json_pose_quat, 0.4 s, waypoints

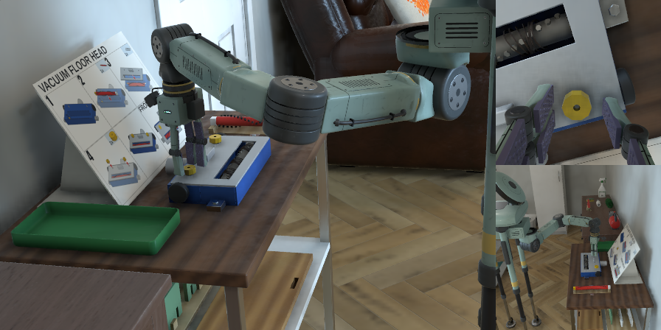R 704 79 72, 0 0 -100, 31 95 0, 46. Base. Camera 123 1524 696, 28 -88 -38, -96 -27 -8
{"arm": {"position": [0.704, 0.079, 0.072], "rotation": [0.000, -0.158, -0.987, 0.000], "gripper": 0.046}, "base": [0.000, 0.000, 0.000]}

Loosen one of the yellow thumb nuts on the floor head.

{"arm": {"position": [0.703, 0.079, 0.067], "rotation": [0.000, -0.157, -0.988, 0.000], "gripper": 0.006}}
